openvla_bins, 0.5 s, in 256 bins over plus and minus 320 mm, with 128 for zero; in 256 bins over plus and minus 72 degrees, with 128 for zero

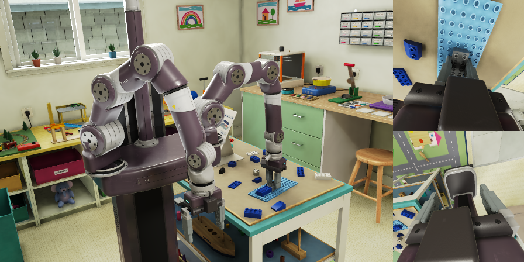R 23 278 980, 5 95 31, -85 20 -49, 94. L 331 229 1507, 6 95 31, 66 20 -72, 30. Base. Camera 731, -5 -95 -31

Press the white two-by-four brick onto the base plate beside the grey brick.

128 128 128 128 128 128 255 128 127 127 128 128 128 117 128 128 128
